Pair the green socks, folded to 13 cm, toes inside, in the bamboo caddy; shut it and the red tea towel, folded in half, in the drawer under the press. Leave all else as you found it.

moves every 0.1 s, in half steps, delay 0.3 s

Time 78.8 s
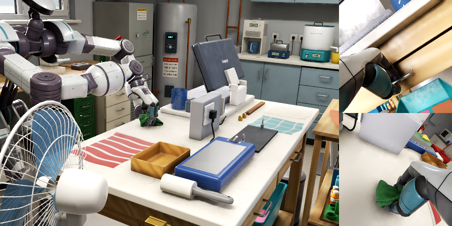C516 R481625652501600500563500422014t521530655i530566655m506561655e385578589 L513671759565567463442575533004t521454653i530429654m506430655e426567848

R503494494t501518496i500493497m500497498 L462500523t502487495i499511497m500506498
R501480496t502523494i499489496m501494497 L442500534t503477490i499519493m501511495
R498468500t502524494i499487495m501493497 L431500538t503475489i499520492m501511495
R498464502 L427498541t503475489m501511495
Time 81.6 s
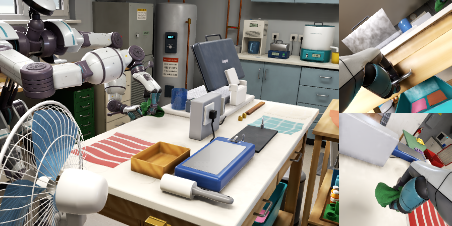C516 R484605633501600499563498422006t520537655i530563655m506562655e380567581 L466672785565567463442575532002t521452653i529430654m506431654e404556865

R514484395500484500500e453486460 Lt500512501i500492501m500491501
R514490393500482500500e451492462 Lt500506501m500496501
R515494389500480498500e451494464 L498498502t500501501m500500501
R515494389502478498500e454496469 L487486508
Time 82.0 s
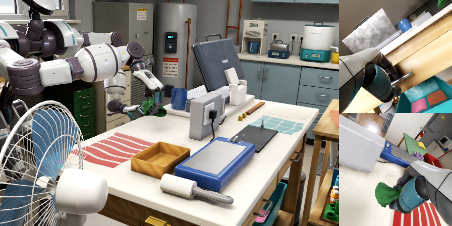C516 R487599614501600498568498427006t521537655i530563655m506562655e372562574 L466672786565567463442575532022t521462652i529419654m506420653e404556866

R513496389502478498500e460498474 L474470514502500500500
R513494391500480498500e465496478 L466450511504502503500
R513498391500480498500e474500484 L471434504507502509500
R513504399500484498500e481502489 L493420481511502518500e410428535
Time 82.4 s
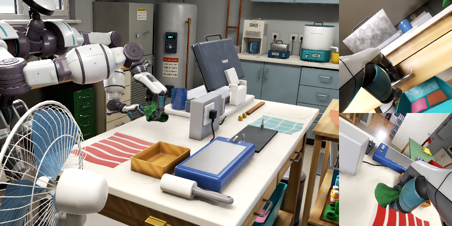C516 R490598590500600499578499438006t521537655i530563655m506562655e363561567 L464670787565567464442574532027t521465653i529418655m506419654e402555866

R512512407500488498500e485502492 L513412455514504526500
R512518421500492498500 L521412444516506529500
R510520433 L520416446516506527500
R510522445498498498500 L522424449514504524500
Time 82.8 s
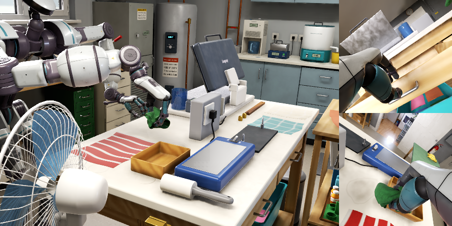C516 R493598568501600499586499448006t521537655i530564655m506562655e358560563 L460656785558575468435566538026t521465653i529418655m506419654e388542872

R507520453 L519432452513504522500
R506520458 L517436454511504520500
R506518462 L515440452509504518500
R505516466 L514444450510504516500
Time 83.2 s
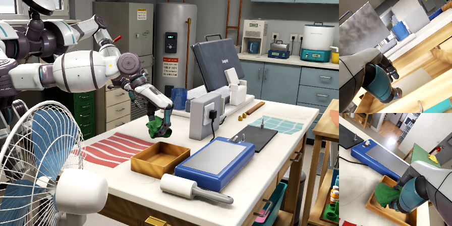C516 R495602554501600499587499451006t522537655i530564655m506562655e357561563 L464640774541588476426548547026t521465653i529418655m506419654e377531875

R505514470 L514448448508504513500
R503510478 L516448438506502513500e546470477
L515446425506502511500e552488478
L513446415505504509500
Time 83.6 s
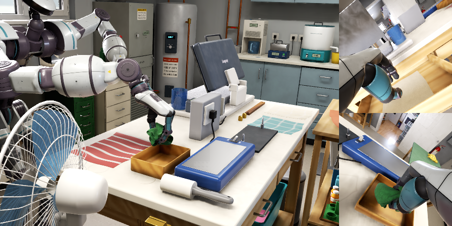C516 R496605547502600499587498451006t522537655i530564655m506562655e358563564 L466628765529594482422534552026t521465653i529418655m506419654e383521871

L510450406
L509454404500502502500
L508458408500502500500
L507462414500502500500
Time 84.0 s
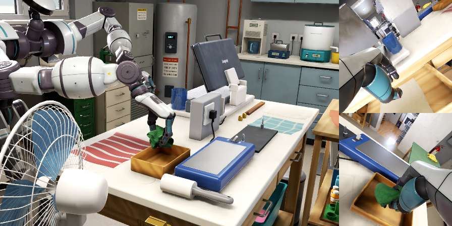C516 R497606545502600499587498451006t522537655i530564655m506562655e358563564 L469617749521597486421526556026t521465653i529418655m506419654e394517866

L508466424
L507470430e551664473
L507470430498502500500e554656454
L506466422e566650429
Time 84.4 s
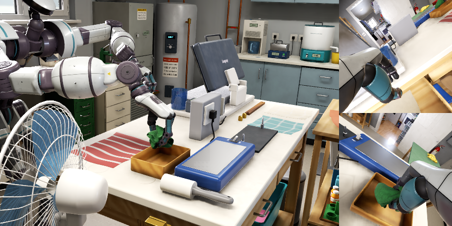C516 R497606545502600499587498451006t522537655i530564655m506562655e358563564 L470608730520597486422524557026t521465653i529418655m506419654e407537863

L506468422502502500500e570636414
L506472432502502500500e560610414
L504478446e546580426
L501488470e527544456
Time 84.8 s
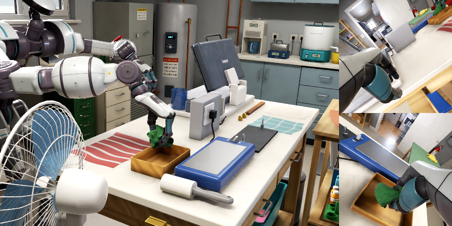C516 R497606545502600499587498451006t522537655i530564655m506562655e358564564 L471602715520597485422525558026t521465653i529418655m506419654e418570854

L500494490
L500498500
hold
hold
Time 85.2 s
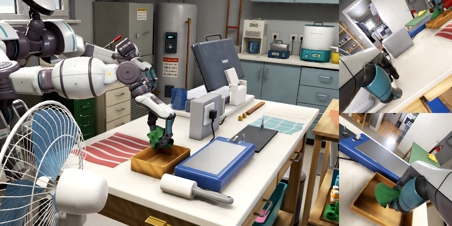C516 R497606545502600499587498451006t522537655i530564655m506562655e358564564 L472598705519597486423524559026t521465653i529418655m506419654e429587839

hold
hold
hold
hold
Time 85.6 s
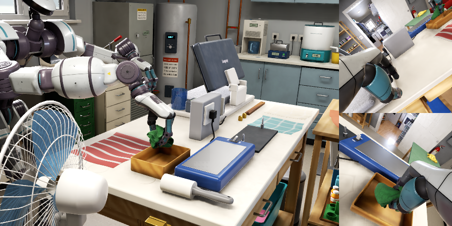C516 R497606545502600499587498451006t522537655i530564655m506562655e358564564 L472598705520597486423524559026t521465653i529418655m506419654e429587839

R497516495498500498500
R493530493499502496500
R491538493499502496500e485512492
R495534495498502498500
R498534498
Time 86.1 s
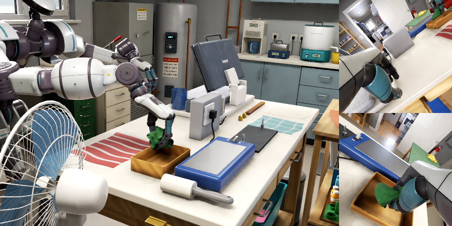C516 R496608544503600498587497451006t522537655i530564655m506562655e358564564 L472598706520597486423524559026t521465653i529418655m506419654e429587839

R500534500
R500532500
R500530500
R500530500
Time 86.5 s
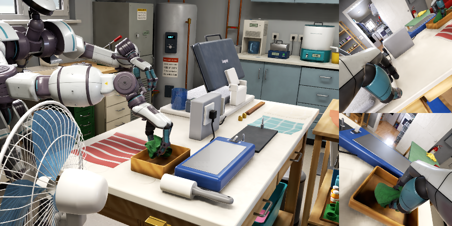C516 R495616543504600497586495450006t522537655i530564655m506562655e355567563 L472598706520597486423524559026t521465653i529418655m506419654e429587839

R500528500
R500518500
hold
hold
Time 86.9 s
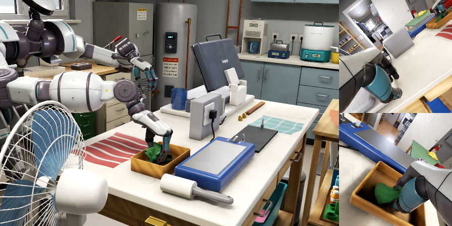C516 R496622543504600498586495450006t522537655i530564655m506562655e355570564 L472598705520597486423524559026t521465653i529418655m506419654e429587839

hold
Rt501519494i499490496m500497497
Rt500506497i500507501m500509499
Rt500493499i500518501m500522500
R500504500t500487499i500522500
Rt500485500i500522498m500515499
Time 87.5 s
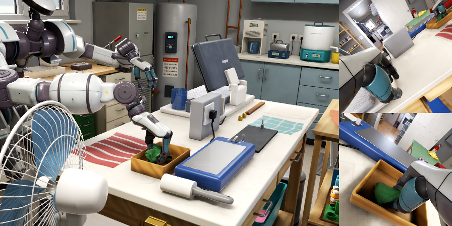C516 R495623543504600498586495450006t522537655i530564655m506562655e355571564 L472598706520597486423524559026t521465653i529418655m506419654e429587839

Rt500487500i500518497m500511500
Rt500491500i500506499m500507500
Rt500493499i500499500m500504500
hold
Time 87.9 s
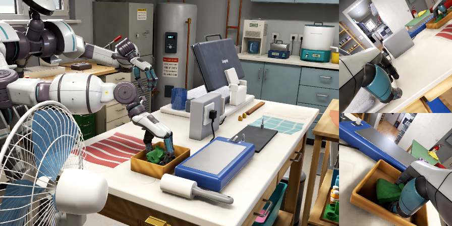C516 R496623543504600498586495450031t521531653i530582656m506582655e355571564 L472598706520597486423524559026t521465653i529418655m506419654e429587839

Rt500496500
Rt500497500i500501500m500501500
Rt500503500i500499500m500499500
Rt501508500i500496500m500498500
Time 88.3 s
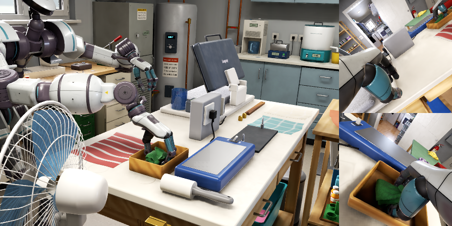C516 R496623543504600498586495450046t521524653i530591654m506589654e355571564 L472598706520597486423524559026t521465653i529418655m506419654e429587839

Rt501511499i500494499
Rt500500501i500501500m500502500
Rt499495501
Rt499492502
Rt499493501
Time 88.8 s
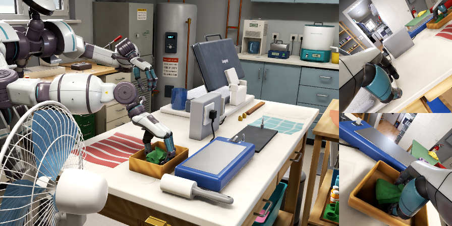C516 R495623543504600498586495450037t522530652i530587654m506587654e355571564 L472598706520597486423524559026t521465653i529418655m506419654e429587839

Rt499494501m500502501
hold
L502502486
L504504462
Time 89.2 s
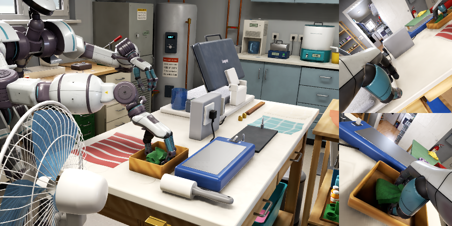C516 R495623543504600498586495450043t521526653i530590654m506589654e355571564 L472598706520597486423524559026t521465653i529418655m506419654e429587839

L506504434500498500500
Rt500498500 L506506410
R500492498 L506506394500498500500
R500472498t501499500 L505506387500496500500
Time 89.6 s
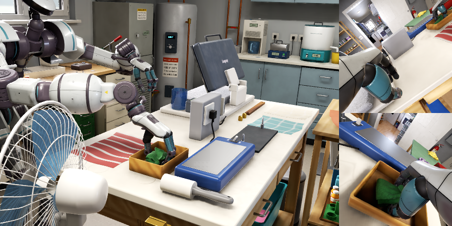C516 R495623543504600498586495450046t521524654i530590654m506591655e355571564 L473598702520597485423524559026t521465653i529418655m506419654e431590835

R500450498t501501500 L505506387
R500436500t500502500e501468494 L505506387e537526374
R500430502t500503499e501464494 L505506387500498498500e531516379
R498430500e501466496 L505506389500496500500
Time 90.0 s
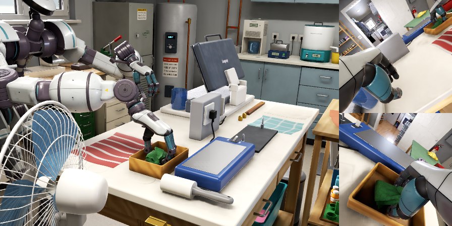C516 R496621543504600498586495450047t521523654i530590654m506591655e355571564 L474599681519597486422524557026t521465653i529418655m506419654e442603809

R484434498500502500500t500501500e487472490 L507506390
R458438494500506500500e465472476 L507506388498498498500
R429448489502510500500 L505506387498498498500
R399470483502512502500 L503506387498496498500
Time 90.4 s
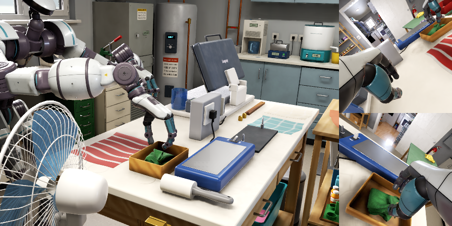C516 R495607543504600497586495450044t521526653i530590654m506591655e355564563 L475600658519597487420524556026t521465653i529418655m506419654e449607783

R382486480502512502500 L505504387
R375494481502514502500 L507506390500498500500e497488398
R377496483504514503500 L509506390500498500500e495482402
R379496483504514503500 L509506390498496498500e491482403
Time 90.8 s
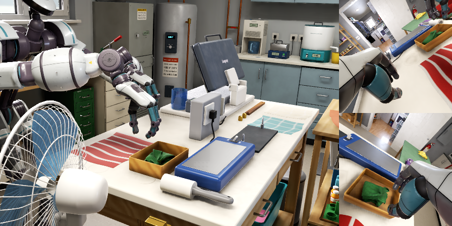C516 R482597541504600497583495444045t521526654i530590654m506591655e343560556 L477601634520597487419524554026t521465653i529418655m506419654e451609759

R377496481503516505500 L507508390e487484403
R375496481503516505500 L507508390498498498500e482482404
R375496481503514505500 L507508388498498500500e478478404
R377494481504514503500 L507506390e474474405
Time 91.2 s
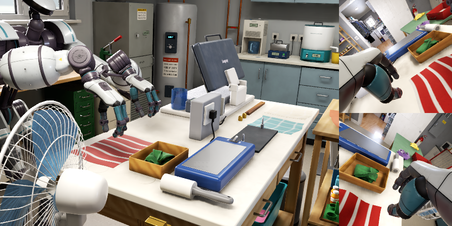C516 R453595537504600497576496435045t521526654i530590654m506591655e319559549 L478602608520597488418523552026t521465653i529418655m506419654e450605736

R377494481504514503500 L507506390498498498500e472470407
R377494481504516503500 L507506390498496498500e468466406
R381496484501514504500 L507508390e473448411
R389496483501514504500 L506506392496498497500e484422421
